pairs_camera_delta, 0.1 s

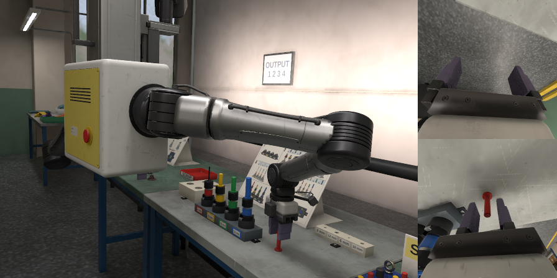R 209 277 1048, -4 99 13, 39 13 -91, 36. L -298 142 1444, -4 99 13, 62 13 -78, 94. Base. Camera 458, 4 -99 -13

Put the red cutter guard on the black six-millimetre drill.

R: position x=+0 y=+4 z=+0 rotation rx=+0.0 ry=+0.1 rz=-0.1 | base forward=+0 left=+0 turn_left=+0.0
